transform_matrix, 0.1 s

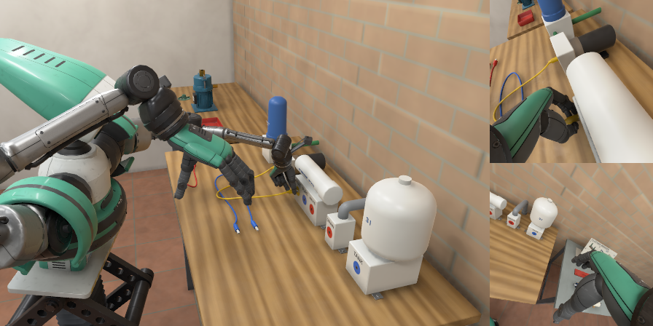R 386 -244 436, 0 0 -100, 100 0 0, 96, tips 15 -12 123, 21 106 124, 4 106 125, -13 107 122, -28 104 102. L 618 396 57, 36 -17 -92, 28 -92 28, 13, tips 13 -34 123, 23 -62 126, 6 -63 125, -10 -43 56, -22 -42 50. Base. Camera 438 -841 793, 1 89 -45, 100 -1 -1
right matrix: -0.001 1.000 -0.003 0.386 1.000 0.001 0.001 -0.244 0.001 -0.003 -1.000 0.436; gripper: 0.096; thumb: 0.015 -0.012 0.123; index: 0.021 0.106 0.124; middle: 0.004 0.106 0.125; ring: -0.013 0.107 0.122; little: -0.028 0.104 0.102
left matrix: 0.890 0.282 0.359 0.618 0.360 -0.917 -0.172 0.396 0.280 0.283 -0.917 0.057; gripper: 0.013; thumb: 0.013 -0.034 0.123; index: 0.023 -0.062 0.126; middle: 0.006 -0.063 0.125; ring: -0.010 -0.043 0.056; little: -0.022 -0.042 0.050
base: 0.000 0.000 0.000

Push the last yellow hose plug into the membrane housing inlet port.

left matrix: 0.860 0.350 0.372 0.611 0.425 -0.894 -0.141 0.394 0.283 0.279 -0.918 0.054; gripper: 0.018; thumb: 0.014 -0.031 0.123; index: 0.023 -0.065 0.126; middle: 0.006 -0.066 0.125; little: -0.022 -0.042 0.051
